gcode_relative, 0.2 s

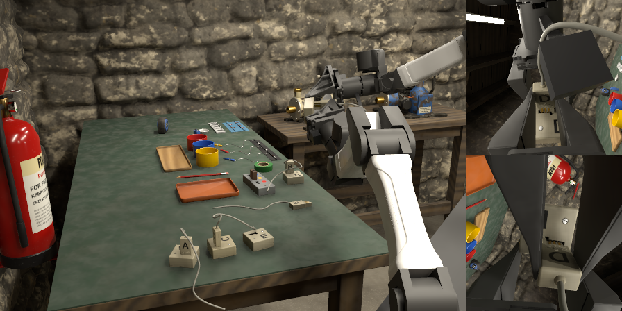R 537 -228 1094, 81 57 -14, -15 44 89, 54. L 473 -236 1095, 70 -60 38, 14 -41 -90, 24. Camera -67 871 1357, 59 -74 -31, -79 -62 -3

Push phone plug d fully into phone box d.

T1 G91 G1 X-0.3 Y-0.3 Z-1.9 A-0.2 B0.4 C-0.1 S49.6
T2 G91 G1 X0.0 Y0.0 Z0.0 A-0.2 B0.2 C-0.1 S14.0
